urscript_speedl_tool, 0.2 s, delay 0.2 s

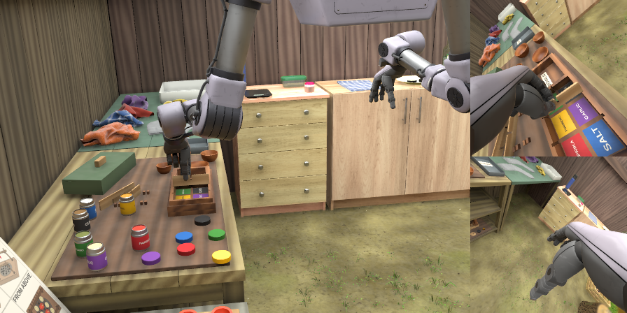R 475 356 1592, 0 100 0, -26 0 97, 96, tips 15 -12 123, 26 105 124, 5 106 125, -16 106 122, -40 102 103. L -178 516 1400, 3 99 -14, 3 -14 -99, 0, tips 15 -41 123, 21 -54 125, 5 -53 125, -12 -43 56, -28 -40 51. Base. Camera 600, -2 31 95, 100 5 0

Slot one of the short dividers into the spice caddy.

speedl(in_tool([0.000, 0.000, 0.000, 0.00, 0.00, 0.00]), a=5) # right
rq_move(0) # right
set_thumb([0.000, 0.000, 0.000]) # right
set_index([0.000, 0.000, 0.000]) # right
set_middle([0.000, 0.000, 0.000]) # right
set_ring([0.000, 0.000, 0.000]) # right
set_little([0.000, 0.000, 0.000]) # right
speedl(in_tool([-0.006, 0.015, 0.005, 0.44, -0.04, 0.01]), a=5) # left
rq_move(255) # left
set_thumb([0.000, 0.000, 0.000]) # left
set_index([0.000, 0.000, 0.000]) # left
set_middle([0.000, 0.000, 0.000]) # left
set_ring([0.000, 0.000, 0.000]) # left
set_little([0.000, 0.000, 0.000]) # left
set_base([0.000, 0.000, 0.00])
